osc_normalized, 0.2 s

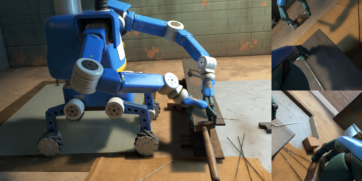R 492 -375 241, 14 -1 -99, 99 -6 14, 56, tips 13 12 124, 25 77 125, -1 89 126. L 543 -135 202, 0 6 -100, -3 100 6, 96, tips 15 36 106, 21 -130 107, 4 -130 108. Base. Camera 379 -1467 784, -12 94 -33, 99 10 -8

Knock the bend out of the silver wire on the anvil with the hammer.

[0.000, 0.000, 0.000, 0.000, 0.000, 0.000, 0.14, 0.000, 0.000, 0.000, 0.000, 0.000, 0.000, 0.000, 0.000, 0.000, -0.003, -0.004, -0.036, 0.000, 0.000, 0.000, -1.00, 0.000, 0.000, 0.000, 0.000, 0.000, 0.000, 0.000, 0.000, 0.000, 0.000, 0.000, 0.000]
